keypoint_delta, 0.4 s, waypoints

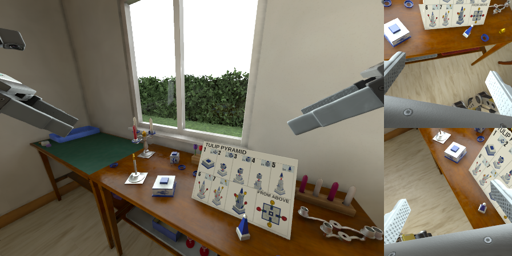R 184 44 207, -54 62 57, 71 -3 71, 110. L -253 70 257, 61 68 40, 60 -8 -80, 110. Base. Head 24 17. Camera 559, 0 29 96, 100 0 0

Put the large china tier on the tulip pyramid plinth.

R499499497501500501501499500 L499499497500500500500500500 B515500537
